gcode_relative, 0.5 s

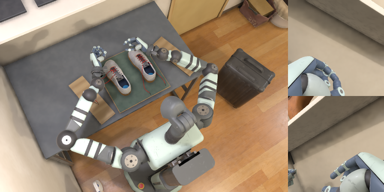R 588 -60 1109, 21 97 -11, 94 -17 30, 9, tips 12 24 105, 13 54 106, 5 36 63, -8 34 56. L 612 57 1143, 43 -89 -14, -90 -41 -12, 0, tips 15 -39 89, 15 -50 91, 6 -37 57, -8 -35 51. Base. Camera -30 280 2260, 27 -23 -94, -51 -86 6

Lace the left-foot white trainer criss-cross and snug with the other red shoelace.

T1 G91 G1 X0.9 Y24.5 Z33.9 A11.1 B7.9 C-7.5 S8.9
T2 G91 G1 X1.9 Y-29.9 Z55.4 A-8.1 B2.5 C6.5 S0.0
